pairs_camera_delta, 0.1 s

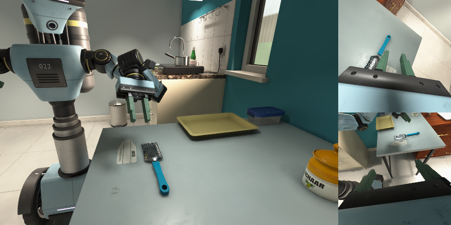R -538 -79 486, 83 46 32, 23 23 -94, 110. L -82 15 480, 21 89 -41, -84 -4 -53, 32. Camera 328, 2 -94 -34

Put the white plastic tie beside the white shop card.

R: position x=+0 y=+0 z=+0 | L: position x=-3 y=+21 z=-16 rotation rx=+2.4 ry=-8.0 rz=-4.1
